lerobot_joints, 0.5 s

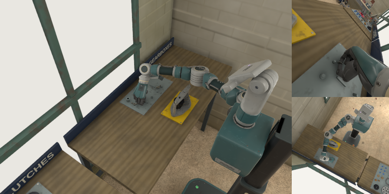R joints 73 29 -76 47 113 -83 -92, 624 -143 2, 0 0 -100, -26 97 0, 0, tips 18 37 107, 19 52 108, 7 43 74, -10 40 66, -22 39 59. Torso joints 648. Base. Camera 64 644 1091, 39 -56 -73, -82 -57 0
{"j1.pos": 72.6, "j2.pos": 29.1, "j3.pos": -76.3, "j4.pos": 47.4, "j5.pos": 112.5, "j6.pos": -83.3, "j7.pos": -92.2, "grip.pos": 0, "thumb_x.pos": 17.6, "thumb_y.pos": 36.7, "thumb_z.pos": 106.7, "index_x.pos": 19.3, "index_y.pos": 52.1, "index_z.pos": 107.6, "middle_x.pos": 6.6, "middle_y.pos": 43.4, "middle_z.pos": 74.0, "ring_x.pos": -9.6, "ring_y.pos": 39.7, "ring_z.pos": 66.1, "little_x.pos": -21.6, "little_y.pos": 38.8, "little_z.pos": 59.3, "t1.pos": 647.9, "forward.pos": 0.0, "left.pos": 0.0, "turn_left.pos": 0.0}

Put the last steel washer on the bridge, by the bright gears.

{"j1.pos": 72.5, "j2.pos": 29.2, "j3.pos": -76.3, "j4.pos": 47.7, "j5.pos": 112.4, "j6.pos": -83.1, "j7.pos": -92.1, "grip.pos": 0, "thumb_x.pos": 17.5, "thumb_y.pos": 37.7, "thumb_z.pos": 105.4, "index_x.pos": 19.3, "index_y.pos": 49.7, "index_z.pos": 106.7, "middle_x.pos": 6.6, "middle_y.pos": 43.5, "middle_z.pos": 72.1, "ring_x.pos": -9.6, "ring_y.pos": 40.2, "ring_z.pos": 64.1, "little_x.pos": -20.6, "little_y.pos": 39.3, "little_z.pos": 57.3, "t1.pos": 647.9, "forward.pos": 0.0, "left.pos": 0.0, "turn_left.pos": 0.0}
